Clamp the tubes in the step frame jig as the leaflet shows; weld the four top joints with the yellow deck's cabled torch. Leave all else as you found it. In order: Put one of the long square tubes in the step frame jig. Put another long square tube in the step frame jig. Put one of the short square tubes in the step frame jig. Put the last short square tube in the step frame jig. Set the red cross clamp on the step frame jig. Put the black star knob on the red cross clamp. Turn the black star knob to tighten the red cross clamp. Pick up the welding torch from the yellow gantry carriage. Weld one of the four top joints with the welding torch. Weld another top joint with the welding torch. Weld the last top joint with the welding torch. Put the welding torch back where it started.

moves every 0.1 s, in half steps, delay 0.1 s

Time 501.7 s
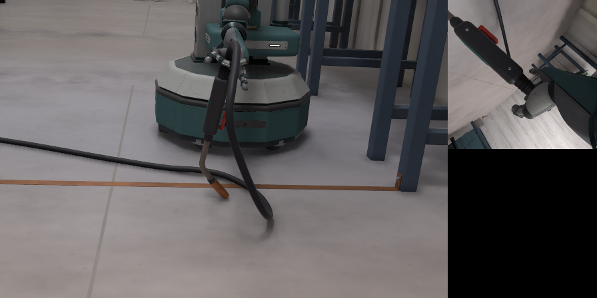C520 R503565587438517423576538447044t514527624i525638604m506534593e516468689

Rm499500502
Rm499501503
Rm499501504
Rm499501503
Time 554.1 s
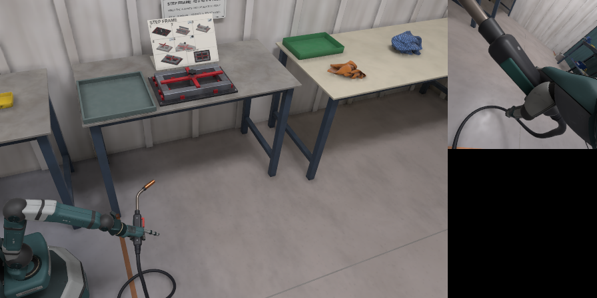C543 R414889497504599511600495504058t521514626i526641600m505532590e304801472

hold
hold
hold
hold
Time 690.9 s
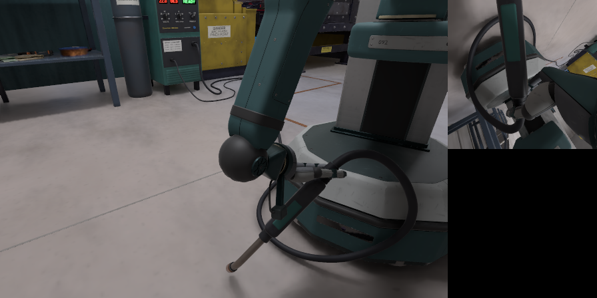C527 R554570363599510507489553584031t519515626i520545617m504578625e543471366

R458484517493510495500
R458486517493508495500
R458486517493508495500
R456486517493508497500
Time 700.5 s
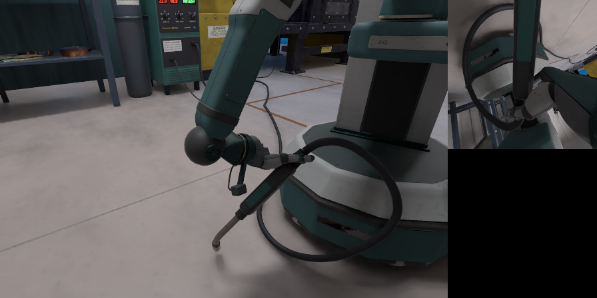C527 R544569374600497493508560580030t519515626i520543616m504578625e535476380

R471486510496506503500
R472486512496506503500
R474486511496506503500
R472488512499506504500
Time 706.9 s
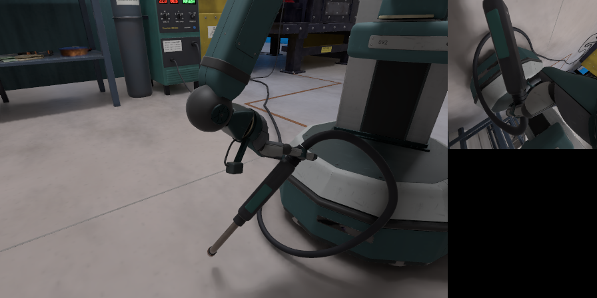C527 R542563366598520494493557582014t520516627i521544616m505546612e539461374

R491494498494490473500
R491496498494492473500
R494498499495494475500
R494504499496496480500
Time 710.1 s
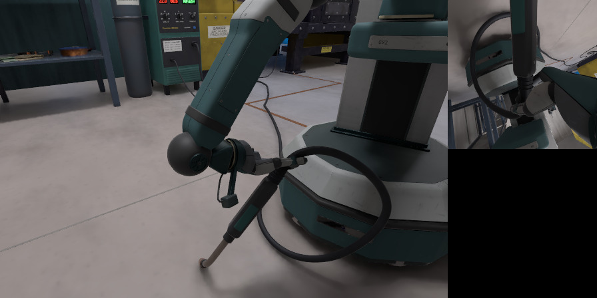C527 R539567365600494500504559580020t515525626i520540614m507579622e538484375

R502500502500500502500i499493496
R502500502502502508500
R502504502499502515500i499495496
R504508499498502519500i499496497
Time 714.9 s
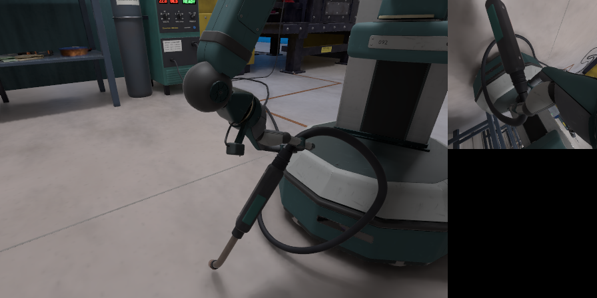C527 R540556363597525497486565575018t518526626i520539613m507579622e541451375

Ri499495495
R500500500500500500500i499495497
Ri499495498
Ri499495499
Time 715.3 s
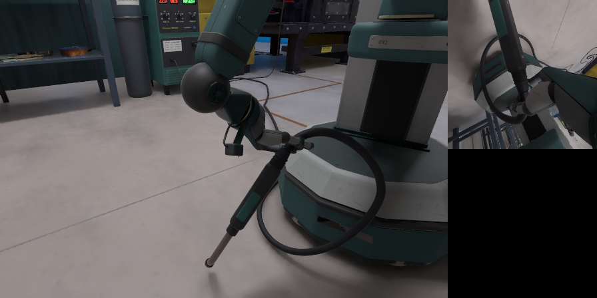C527 R540557364597524497487564575018t518527626i520540613m507579622e541452375

Ri499495499
hold
Ri499493496
Ri499492494
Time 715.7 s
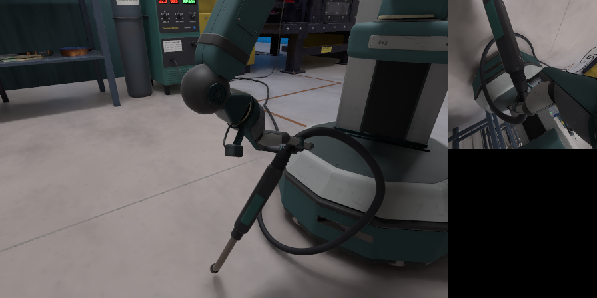C527 R540557364597524497486564575019t518526626i520541616m507579622e541452375

hold
Ri500494494
R500494498
R497488496498498498500
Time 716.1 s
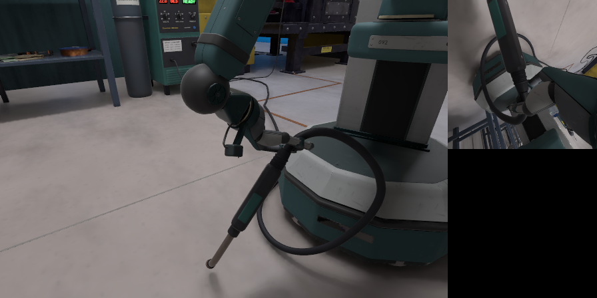C527 R540557364597524497486564575018t518527626i520539613m507579622e541452375

R493480497499496494500i500496497
R491470496498496490500
R491464494496496491500i499495498
R489456494496494491500
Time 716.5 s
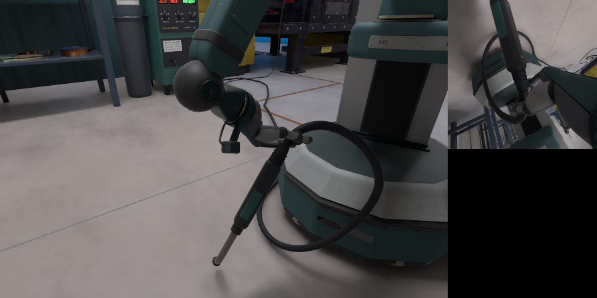C527 R538552363598518499489566574018t519527626i520540613m507579622e541453375

R489458494496494491500i499495499
R489466496496496491500
R493474497496496493500
R496480499i499495496
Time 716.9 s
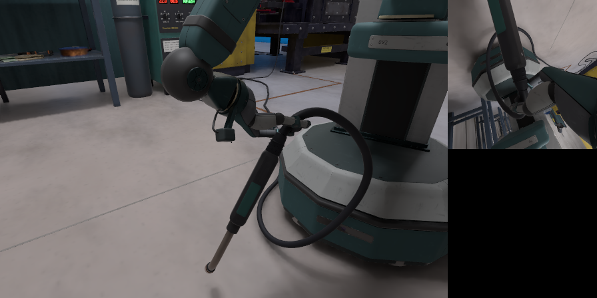C527 R536544362599511502491568573018t517527626i520540615m507579622e541452375

R498488498i499495495
Ri500496496
Ri500496496
Ri500494495
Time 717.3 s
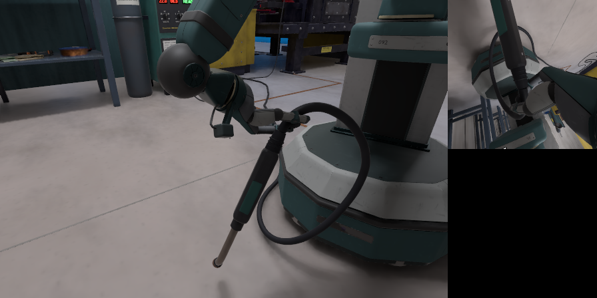C527 R536543362599511502491568573019t517527626i520542615m507579622e541452375

Ri500495496
Ri500492495
Ri499491495
hold
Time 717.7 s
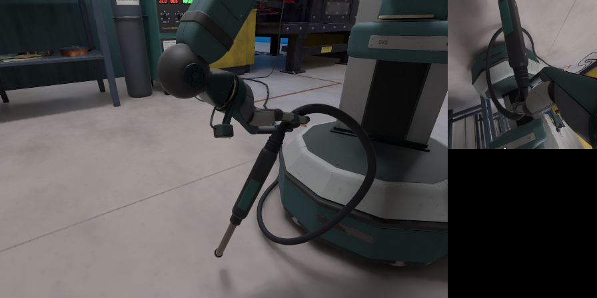C527 R536543362599511502492568573018t517527626i520542614m507579622e541452375

hold
Ri498491496
Ri499492496
hold
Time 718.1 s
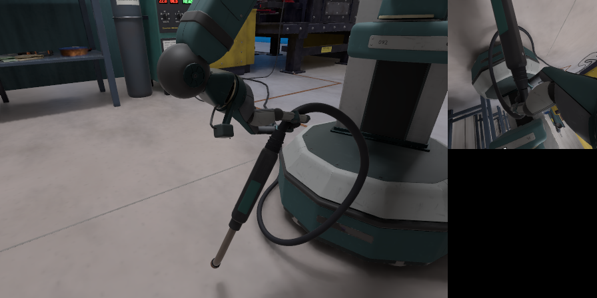C527 R536543362599511502491568573019t516526626i520539615m507579622e541452375

Ri500493494
hold
Ri500494494
hold
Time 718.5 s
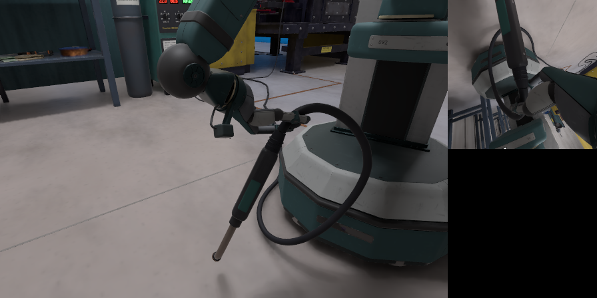C527 R536543362599511502491568573019t518526626i520541615m507579622e541452375

Ri500492493
Ri499490492
hold
Ri498490494
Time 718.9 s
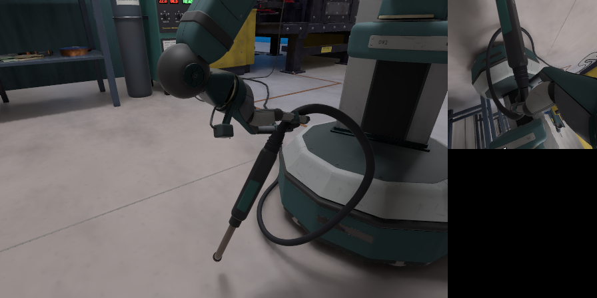C527 R536543362599511502491568573018t517527626i520541614m507579622e541452375

Ri498491495
Ri498492496
Ri499492496
hold
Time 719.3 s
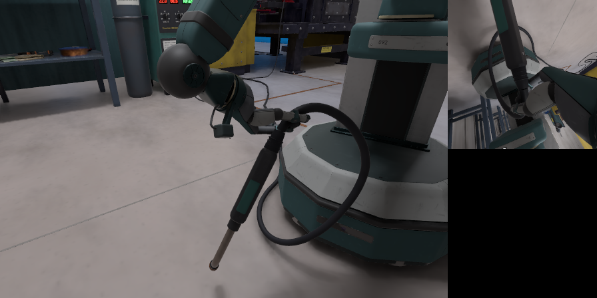C527 R536543362599511502491568573019t515526626i520539614m507579622e541452375

Ri500494497
Ri500495496
Ri500495495
Ri500496496
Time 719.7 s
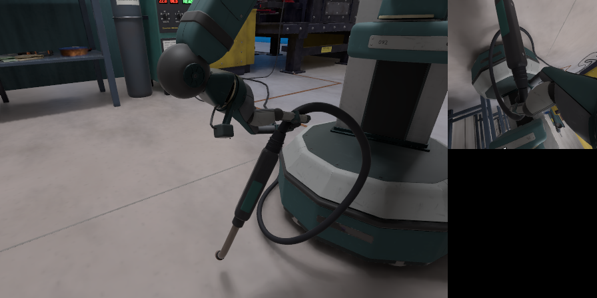C527 R536543362599511502491568573020t517525626i520541615m507579622e541452375

Ri500495495
Ri499493494
Ri499492494
Ri498491494
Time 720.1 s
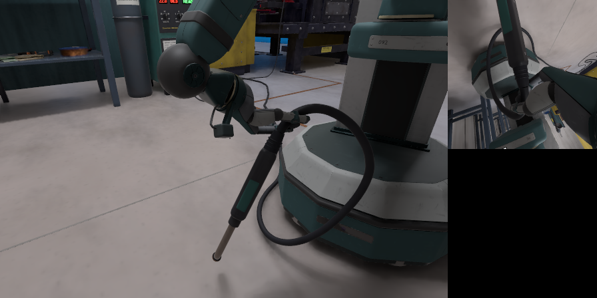C527 R536543362599511502492568573018t516527626i520540613m507579622e541452375

Ri498492496
Ri499493498
hold
Ri500494499
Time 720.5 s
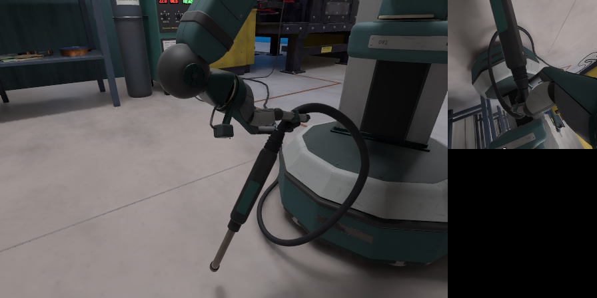C527 R536543362599511502491568573018t515526626i520539614m507579622e541452375

Ri500495498
Ri500495496
Ri500497497
Ri500499497
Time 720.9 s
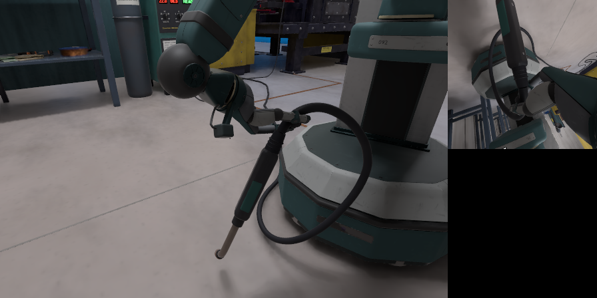C527 R536543362599511502492568573019t516526626i520541615m507579622e541452375

hold
Ri500497497
R502500500i499494495
Ri499492495m499500501
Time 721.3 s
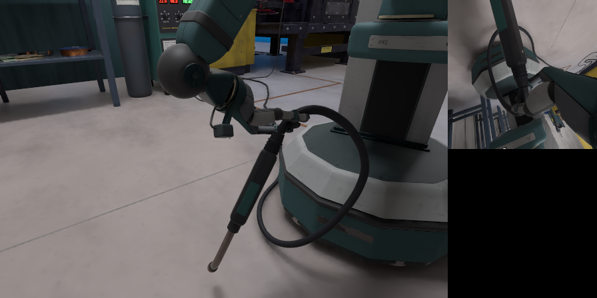C527 R536544362599511502491568573019t514527626i520543615m507579622e541452375

Ri500496498m498499502
Ri500496499m498499502
Ri500494499
Ri501494498
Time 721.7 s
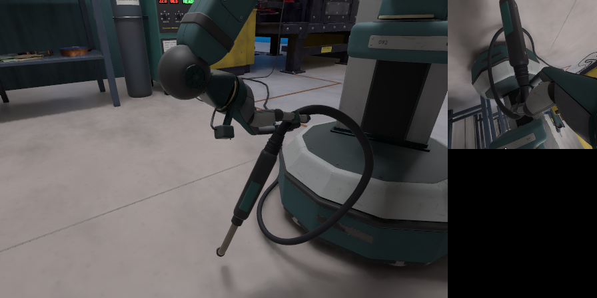C527 R536544362599511502491568573022t515525626i519543616m505579624e541452375

Ri501495498m500499501
Ri501494496
R507506496500498500500i501496497
R516518497502498500500m499500501
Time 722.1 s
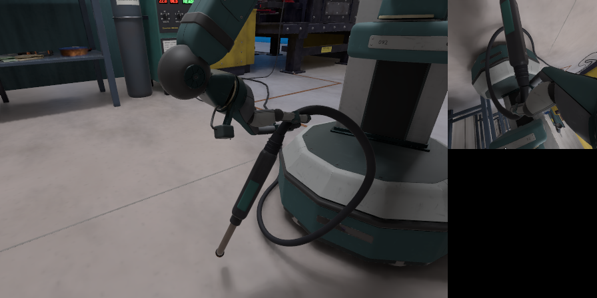C527 R537544362599510502491568573020t515525626i520542615m505578625e541453375

R524526495502498502500i500496497
R528528496502496502500i500493496
R526526497502496502500i498491496
R520526496502498502500i499492496
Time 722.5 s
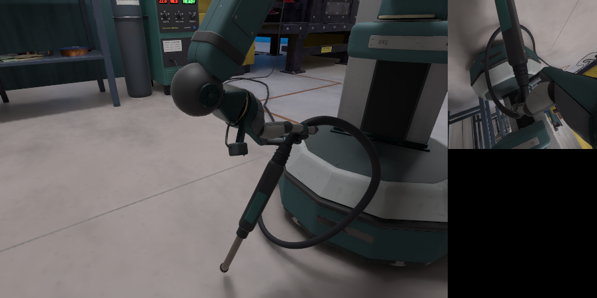C527 R542551361599510505490566574019t514526626i521542615m504578626e541456372

R512524498505500503500
R506524499507502503500i499496497
R495512503506504501500i500497498
R482502510504508499500i500496497
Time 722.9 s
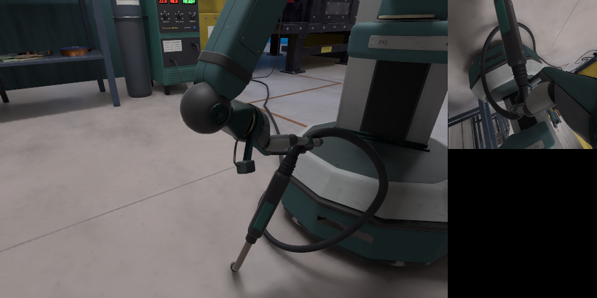C527 R543555361599510504491563577020t515525626i520541615m504578626e541460371

R472496514504510499500i500496496
R468494515504510497500i500496497
R468494515504510497500i501497498
R468496515504510497500i500499499
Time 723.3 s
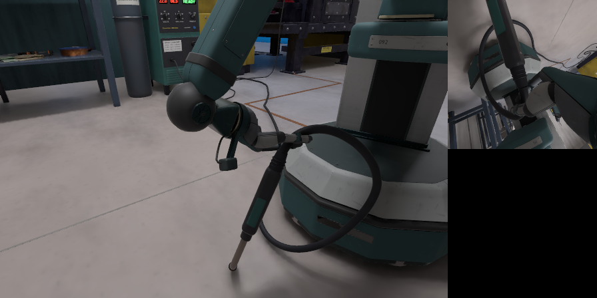C527 R537554364600508497497560580020t513524626i520540614m504578626e538463375

R469496516504510497500
R467498519503510495500
R467498521503510495500
R467498521501510496500
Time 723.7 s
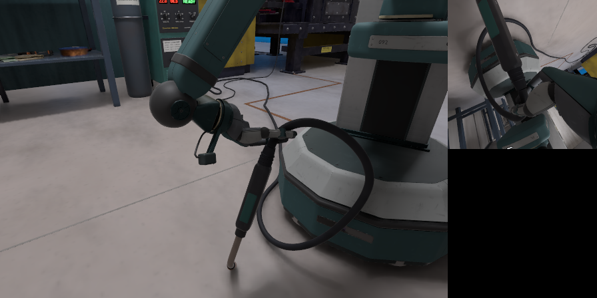C527 R531553367599506491504558581020t513524626i520541614m504578626e535467380

R468500523502510498500
R468500525500510498500
R468502525500510498500
R468502525498508498500
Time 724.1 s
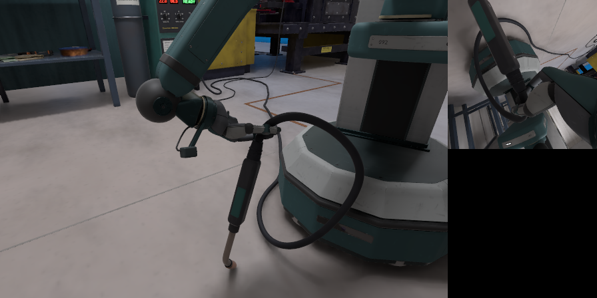C527 R524553372598505483511558581020t513525626i520541614m504578626e532471385

R469504527496508501500
R471504528494508501500
R473506528495508503500
R473508528493508504500
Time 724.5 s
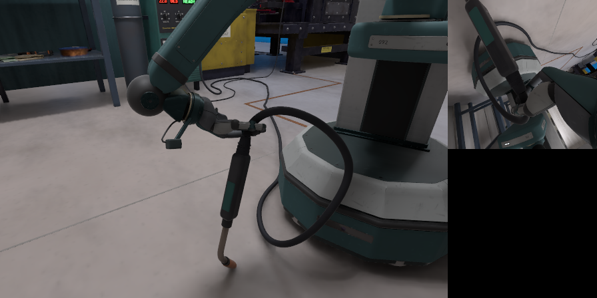C527 R518553377597505477515561578020t513525626i519541614m504578626e530474390

R473508528493506504500
R473508528493506504500i500498499
R475508527493506505500i500497499
R477510529493506505500i500496498
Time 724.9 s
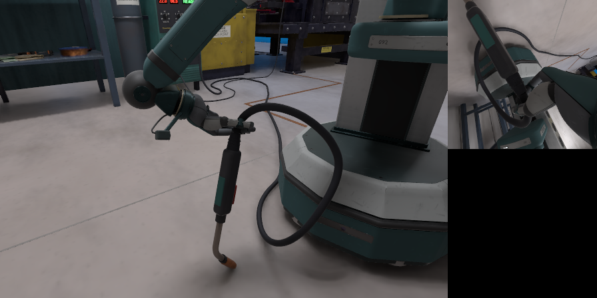C527 R513554382596507473516565574020t513525626i520541615m504578626e528476396

R477512529493506505500i500495497
R477514529493506505500i498493495
R479514527493504505500i499492494
Ri500492493
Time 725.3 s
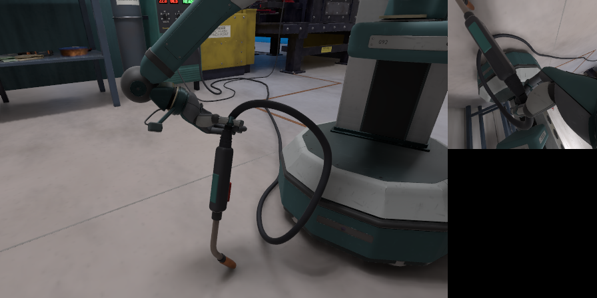C527 R509556388595508469517569570022t513523626i520540614m504578626e527478401

R495508505i500492493
R498506500500500500500
Ri500495497
Ri500497499
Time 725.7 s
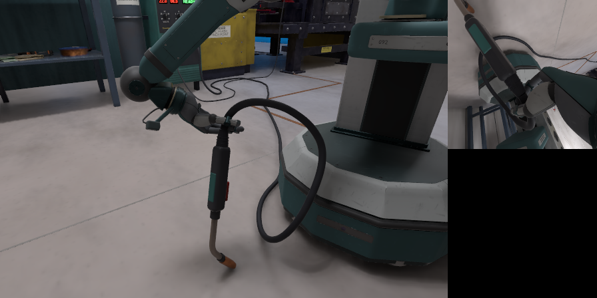C527 R508556388595508468517569570021t513523626i520538613m504578626e527479401

R500500500500500500500i500498500
Ri500499501
Ri500499500
Ri500499499
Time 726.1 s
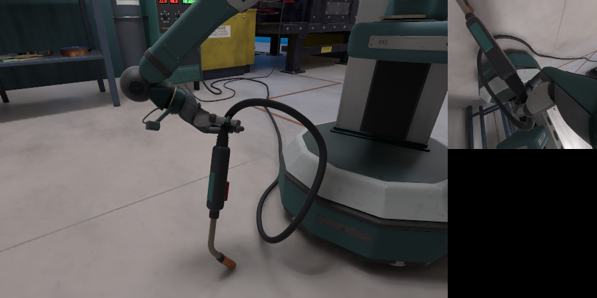C527 R508556388595508468518569570020t513524626i520540615m504578626e527479401

Ri500498497
hold
Ri500497497
Ri499496496
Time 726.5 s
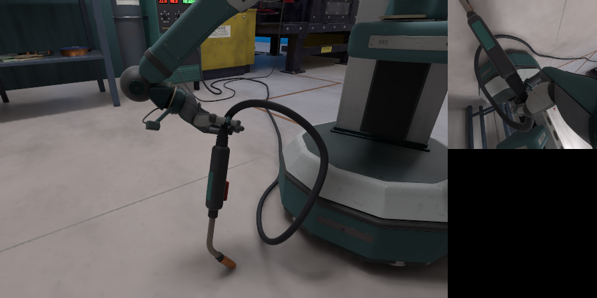C527 R508556388595508468518569570020t514525626i520541614m504578626e527479401

Ri499495496
Ri500494497
hold
Ri500495499
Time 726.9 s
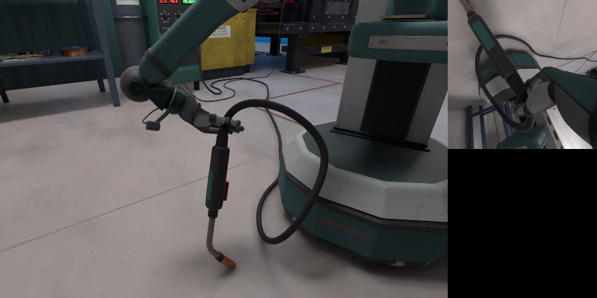C527 R508556388595508468518569570019t513525626i520539614m504578626e527479401

hold
Ri500495498
Ri500495497
Ri500501503
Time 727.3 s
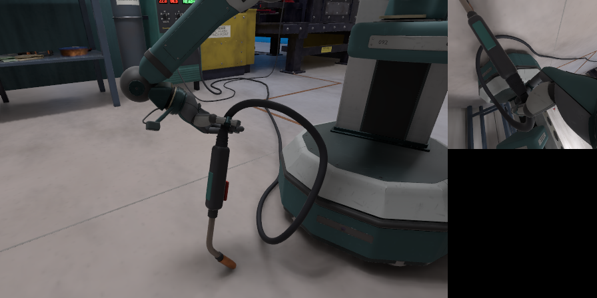C527 R508556388595508468518569570020t513524626i520540615m504578626e527479401

Ri500510506
Ri499514507
Ri497514506
Ri496514505
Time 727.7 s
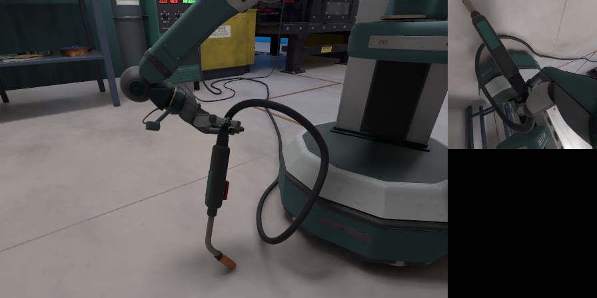C527 R508556388595508468517569570025t513527626i518557624m504578626e527479401

Ri496509503
Ri499504502
Ri502495500
Ri503493499
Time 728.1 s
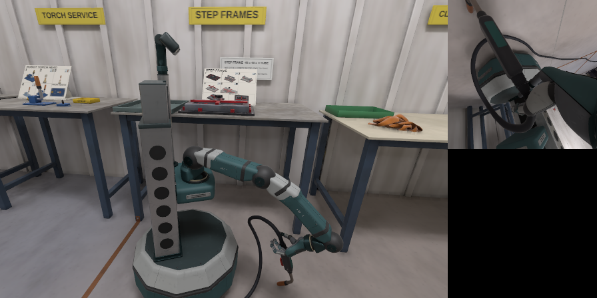C521 R566681439447508585442569457027t513527626i517561627m504578626e543604441

hold
Ri501497500
Ri501497500
hold
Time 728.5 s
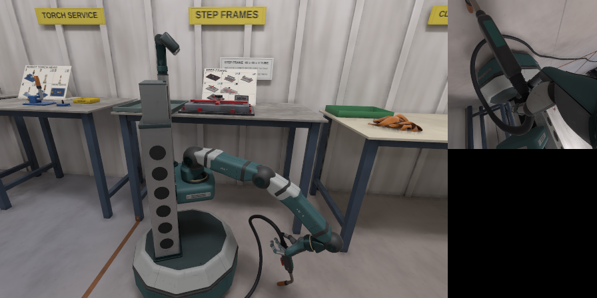C521 R566681439447508585442569457025t513527626i519556626m504578626e543604441

hold
Ri501498500
Ri501497499
Ri501497499
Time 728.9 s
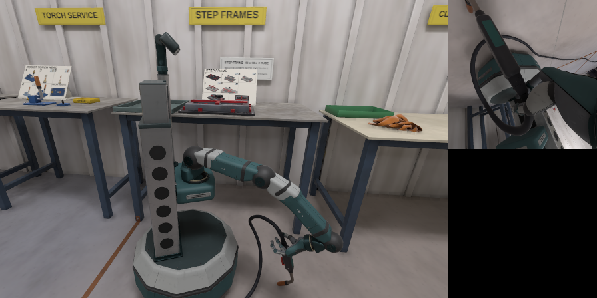C521 R566681439447508585442569457025t514527626i520555626m504578626e543604441

R500502500
hold
R500504500
R500506500e500506500
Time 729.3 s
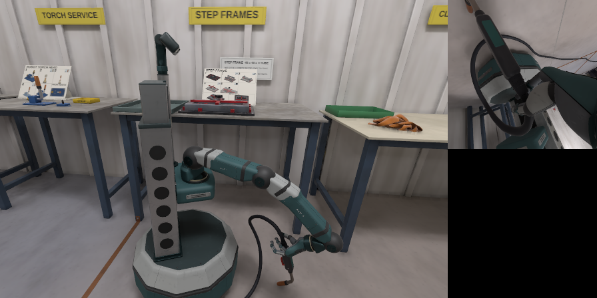C521 R566682439447508585442569457024t513527626i520554626m504578626e543604441

R500506500e502506501
R500506500e500506500
R500506500e502506501
R500506500
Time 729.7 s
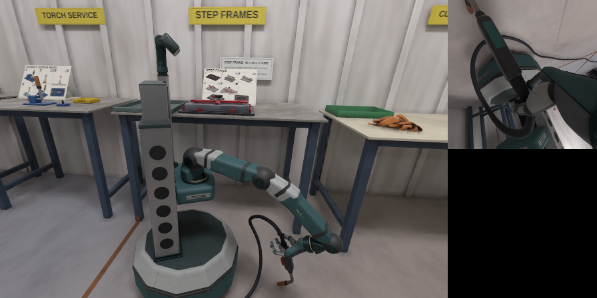C521 R566683439447508585442569457024t513527626i520553626m504578626e543605441

R502506501e500508500
R502508501e500510500
R500510500e503512500
R500510500
